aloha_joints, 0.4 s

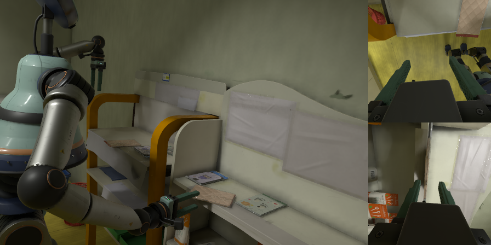R joints -41 47 3 103 46 30 -92, 401 -399 913, 99 12 0, 0 -1 100, 36. L joints 129 73 -101 99 -74 114 -152, 370 405 1186, 0 0 -100, 0 -100 0, 80. Torso joints 404. Camera -192 -1009 1321, 63 75 -18, 78 -62 11
[2.253, 1.280, -1.767, 1.727, -1.297, 1.990, -2.655, 1.00, -0.713, 0.829, 0.050, 1.793, 0.800, 0.521, -1.610, 0.45, 0.404]

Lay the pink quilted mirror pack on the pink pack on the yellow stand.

[2.253, 1.280, -1.766, 1.727, -1.297, 1.990, -2.655, 1.00, -0.706, 0.821, 0.033, 1.784, 0.793, 0.526, -1.606, 0.45, 0.404]
